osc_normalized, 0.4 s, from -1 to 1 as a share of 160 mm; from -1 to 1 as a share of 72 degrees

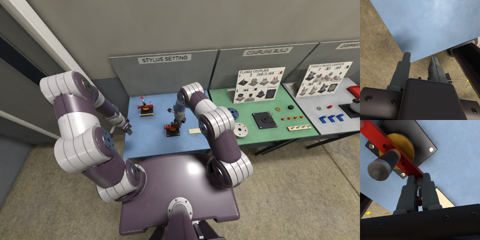R 454 -50 952, -1 0 -100, 86 -51 0, 13. L 372 298 1081, 1 0 -100, -56 -83 0, 34. Base. Camera 10 -5 1794, 50 -5 -86, -11 -99 0

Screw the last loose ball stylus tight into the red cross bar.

[-0.005, 0.000, 0.000, 0.002, 0.002, -0.337, 0.41, 0.000, 0.000, 0.000, 0.000, 0.000, 0.000, 0.28, 0.000, 0.000, 0.000]
